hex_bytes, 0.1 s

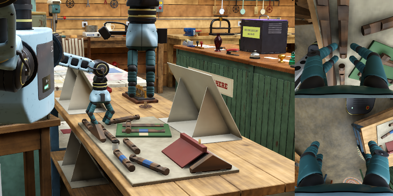R -11 167 953, 0 100 0, 0 0 100, 112, tips 19 -66 131, 19 66 131, -19 66 131, -19 -66 131. L -191 468 1811, 0 100 0, 93 0 37, 29, tips 19 22 131, 19 -22 131, -19 -22 131, -19 22 131. Base. Camera 516, 0 20 98, 100 -1 0

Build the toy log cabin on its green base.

8008008008008008000008008008008008008008008008008008008008027FF81E800800800BDB800800800800800800800800800800800800800800800
